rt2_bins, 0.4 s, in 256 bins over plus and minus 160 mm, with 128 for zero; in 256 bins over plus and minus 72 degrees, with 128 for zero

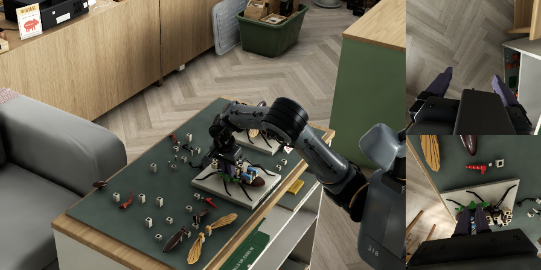R 180 -625 965, -24 -9 -97, 40 -92 -1, 15. L 462 -37 707, 0 0 -100, 0 -100 0, 94. Base. Camera 1135 634 2110, -47 -70 -54, -84 55 2

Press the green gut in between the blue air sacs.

0 55 127 135 130 128 128 254 128 128 128 128 128 128 0 128 128 128
